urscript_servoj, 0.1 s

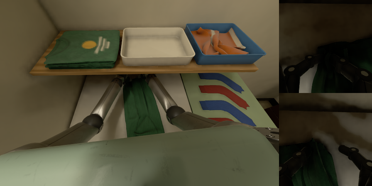R joints 27 -2 -18 66 6 -66 101, 714 -119 772, 47 -1 -88, 2 -100 2, 51, tips 0 -36 145, 23 103 129, 0 32 147, -23 102 129. L joints 28 -2 -26 66 -1 -66 109, 696 53 771, 46 -4 -89, -15 -99 -3, 5, tips 0 15 142, 23 -92 138, 0 -8 142, -23 -91 139. Torso joints 775. Base. Head -6 59. Camera 123 -8 1486, 51 -6 -86, -11 -99 0
servoj([0.4766, -0.0337, -0.3161, 1.1475, 0.0994, -1.1465, 1.7704]) # right
rq_move(152) # right
set_thumb([0.000, -0.036, 0.145]) # right
set_index([0.023, 0.103, 0.129]) # right
set_middle([0.000, 0.032, 0.147]) # right
set_ring([-0.023, 0.102, 0.129]) # right
servoj([0.4828, -0.0351, -0.4544, 1.1571, -0.0184, -1.1517, 1.8974]) # left
rq_move(245) # left
set_thumb([0.000, 0.015, 0.142]) # left
set_index([0.023, -0.092, 0.138]) # left
set_middle([0.000, -0.008, 0.142]) # left
set_ring([-0.023, -0.091, 0.139]) # left
set_torso([0.775])
set_base([0.000, 0.000, 0.0000])
set_head([-0.1098, 1.0255])

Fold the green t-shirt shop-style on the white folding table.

servoj([0.4766, -0.0316, -0.3121, 1.1457, 0.0971, -1.1453, 1.7680]) # right
rq_move(161) # right
set_thumb([0.000, -0.031, 0.145]) # right
servoj([0.4853, -0.0344, -0.4485, 1.1474, -0.0217, -1.1451, 1.8944]) # left
rq_move(239) # left
set_thumb([0.000, 0.015, 0.144]) # left
set_index([0.023, -0.090, 0.139]) # left
set_middle([0.000, -0.012, 0.145]) # left
set_ring([-0.023, -0.084, 0.143]) # left
set_base([0.000, 0.000, -0.0001])
